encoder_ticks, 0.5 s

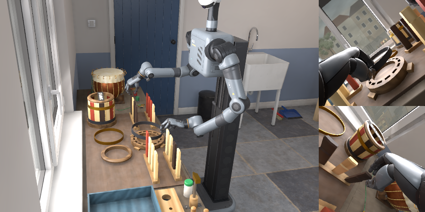R joints -18 26 -3 115 6 -60 9, 453 -403 202, -2 -24 -97, 100 -2 -1, 25, tips 17 26 124, 25 68 124, 6 68 124, -13 40 67. L joints -19 24 -54 79 -119 -49 137, 326 29 92, 67 -11 -73, -72 14 -68, 0, tips 17 -43 120, 24 -57 124, 6 -56 125, -14 -43 56. Torso joints 837. Base. Camera 794 1618 980, -24 -89 -40, -97 25 3
1845,2343,2015,3351,2111,1366,2149,25,17,26,124,25,68,124,6,68,124,-13,40,67,1830,2323,1432,2946,696,1490,3609,0,17,-43,120,24,-57,124,6,-56,125,-14,-43,56,837,0,0,2048

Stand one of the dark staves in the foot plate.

1845,2343,2015,3351,2110,1366,2149,25,17,26,124,25,68,125,6,68,124,-13,40,66,1864,2299,1416,2858,678,1459,3660,0,22,-66,109,22,-38,114,6,-36,111,-13,-42,57,837,0,0,2048
